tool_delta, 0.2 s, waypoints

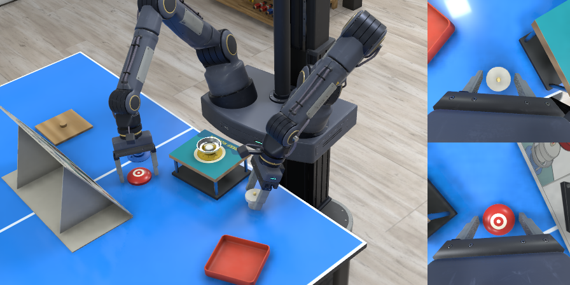R -303 1242 1512, 7 96 -26, -97 0 -25, 90. L 25 1224 1370, -36 93 -7, -21 -1 98, 70. Camera 1313, -4 60 80, 100 7 0

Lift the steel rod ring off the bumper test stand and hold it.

R500500500500500500500 L500500500500500500499
